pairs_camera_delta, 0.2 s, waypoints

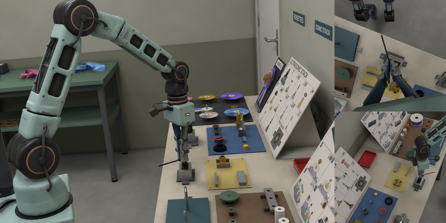R 50 143 1364, 10 95 31, -54 -21 82, 3. Base. Camera 646, -10 -94 -31

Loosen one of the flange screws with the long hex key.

position x=+2 y=+0 z=-1 rotation rx=-2.7 ry=-25.6 rz=-8.4 grip=-3
